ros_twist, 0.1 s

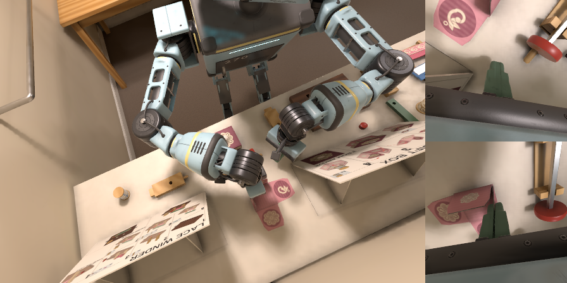R 581 -123 63, -4 9 -99, -99 -12 3, 0. L 511 -13 46, 11 -18 -98, -86 -51 0, 0. Base. Camera 766 -182 798, -45 -4 -89, 21 97 -15

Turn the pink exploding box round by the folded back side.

right_twist: {linear: {x: 0.048, y: -0.039, z: 0.004}, angular: {x: -0.01, y: 0.00, z: 1.56}}
right_gripper: {position: 0.000}
left_twist: {linear: {x: 0.000, y: 0.000, z: 0.000}, angular: {x: 0.00, y: 0.00, z: 0.00}}
left_gripper: {position: 0.000}
cmd_vel: {linear: {x: 0.000, y: 0.000}, angular: {z: 0.00}}
